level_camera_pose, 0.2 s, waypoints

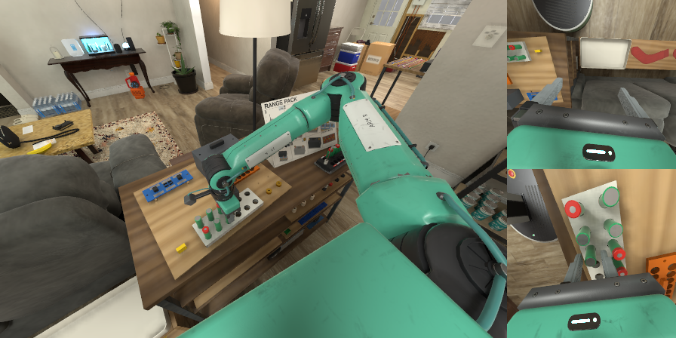R -87 528 308, 0 100 0, -59 0 81, 36. L -472 232 68, 0 100 0, -89 0 -46, 110. Base. Head -28 45. Camera 598, 0 71 71, 100 0 0
R478632327500600500441500581036 L382558267500600500411500454110 B500500500 E500500

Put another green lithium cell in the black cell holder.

R478633327500600500441500581036 E501500
